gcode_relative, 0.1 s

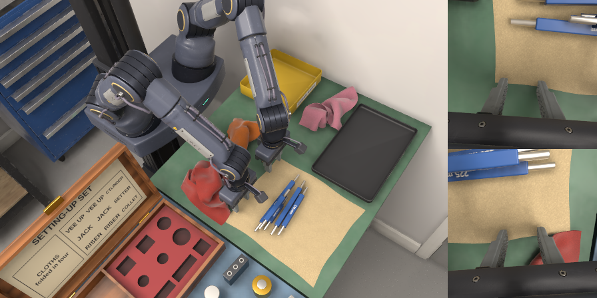R 514 -179 21, 0 0 -100, 0 -100 0, 40. L 518 -19 31, 0 0 -100, 0 -100 0, 40. Camera 889 -548 1091, -41 38 -83, 78 62 -10

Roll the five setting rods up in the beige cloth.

T1 G91 G1 X0.1 Y-0.2 Z-1.8
